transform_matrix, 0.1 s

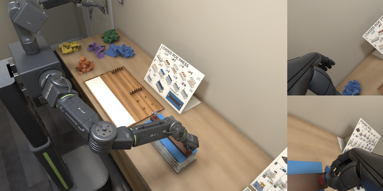R 501 -617 181, 2 0 -100, 80 -60 2, 14, tips 13 26 104, 20 54 106, 5 52 105, -9 36 47, -18 35 43. L 512 344 452, 20 -2 -98, -98 9 -20, 81, tips 13 10 103, 18 -89 104, 3 -90 105, -11 -90 102, -24 -88 86. Base. Camera 17 -951 1082, 39 58 -71, 84 -55 0
right matrix: 0.598 0.801 0.024 0.501 0.802 -0.598 0.001 -0.617 0.015 0.018 -1.000 0.181; gripper: 0.014; thumb: 0.013 0.026 0.104; index: 0.020 0.054 0.106; middle: 0.005 0.052 0.105; ring: -0.009 0.036 0.047; little: -0.018 0.035 0.043
left matrix: -0.097 -0.976 0.196 0.512 -0.995 0.095 -0.022 0.344 0.002 -0.197 -0.980 0.452; gripper: 0.081; thumb: 0.013 0.010 0.103; index: 0.018 -0.089 0.104; middle: 0.003 -0.090 0.105; ring: -0.011 -0.090 0.102; little: -0.024 -0.088 0.086
base: 0.000 0.000 0.000

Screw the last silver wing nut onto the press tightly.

right matrix: 0.598 0.801 0.002 0.517 0.801 -0.598 -0.003 -0.611 -0.002 0.003 -1.000 0.186; gripper: 0.018; thumb: 0.013 0.024 0.104; index: 0.020 0.055 0.106; middle: 0.005 0.053 0.105
left matrix: -0.097 -0.976 0.195 0.512 -0.995 0.095 -0.022 0.345 0.003 -0.197 -0.980 0.452
